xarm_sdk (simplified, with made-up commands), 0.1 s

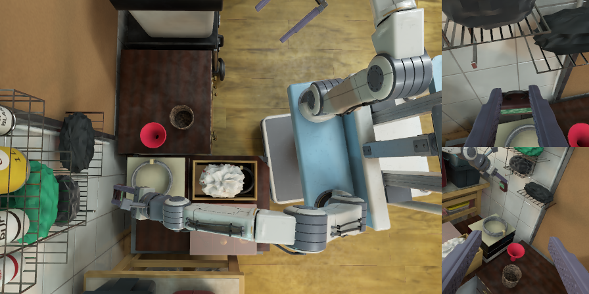R 483 -331 678, 80 45 -38, 53 -84 12, 80. L 958 28 485, 79 -22 -58, -26 -96 1, 31. Camera 650 -22 1291, -1 -6 -100, -99 13 1
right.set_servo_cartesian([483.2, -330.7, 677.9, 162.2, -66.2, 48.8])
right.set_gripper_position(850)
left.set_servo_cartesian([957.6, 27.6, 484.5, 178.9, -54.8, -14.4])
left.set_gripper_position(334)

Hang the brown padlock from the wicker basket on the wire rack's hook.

right.set_servo_cartesian([483.0, -330.7, 678.0, 162.2, -66.2, 48.8])
left.set_servo_cartesian([960.1, 31.1, 487.4, 179.8, -54.7, -14.6])
left.set_gripper_position(0)
